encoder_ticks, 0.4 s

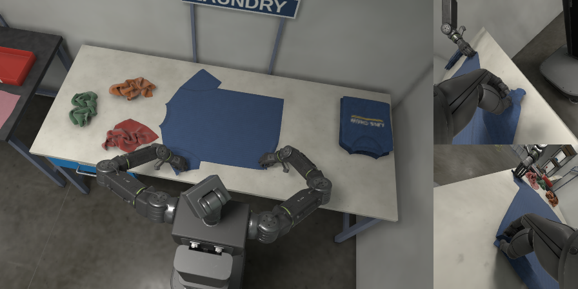R joints 74 49 -107 78 129 -47 -85, 500 -218 812, 0 0 -100, 1 100 0, 1, tips 14 38 99, 18 51 103, 3 53 103, -10 54 102, -24 56 92. L joints 59 67 -92 104 109 -44 -73, 394 236 812, 0 0 -100, 0 100 0, 2, tips 13 -37 100, 17 -50 104, 4 -54 104, -10 -53 102, -23 -55 92. Torso joints 745. Base. Camera -251 -48 2467, 45 6 -89, 18 -98 2
2894,2605,833,2935,3514,1509,1086,1,14,38,99,18,51,103,3,53,103,-10,54,102,-24,56,92,2721,2813,997,3226,3292,1545,1220,2,13,-37,100,17,-50,104,4,-54,104,-10,-53,102,-23,-55,92,745,0,0,2048

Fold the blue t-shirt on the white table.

2893,2599,832,2938,3509,1514,1094,0,17,61,87,17,35,97,3,45,101,-10,50,102,-23,52,92,2719,2811,997,3223,3292,1545,1217,0,17,-61,87,17,-34,97,4,-45,101,-10,-49,102,-23,-52,92,744,0,0,2048
